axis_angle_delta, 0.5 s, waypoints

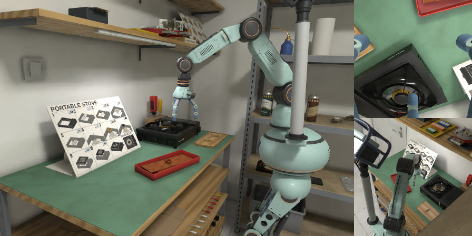R 452 275 192, 1 0 -100, 88 48 1, 126, tips 0 -71 146, 62 35 147, -62 36 146. Base. Camera -62 1339 443, 44 -87 -22, -89 -46 4

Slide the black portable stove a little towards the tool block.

position: -1.5 -0.6 0.8; rotation: -0.60 0.73 -0.31 0.8; gripper: 12.6; thumb: 0.0 -0.1 0.0; index: 0.0 0.0 0.0; middle: 0.0 0.0 0.0
base: 0.0 0.0 0.0
